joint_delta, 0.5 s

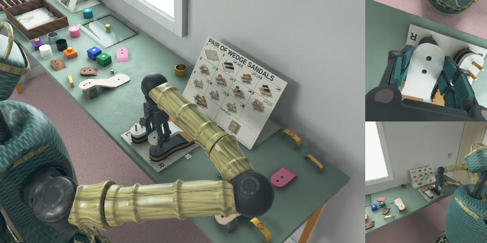R joints 108 52 89 134 -73 -92 87, 498 -138 123, 0 0 -100, 7 100 0, 57. Torso joints 475. Base. Camera -117 -883 1138, 50 51 -70, 71 -70 0

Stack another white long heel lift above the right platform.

R493499489505482514508489 B500500500
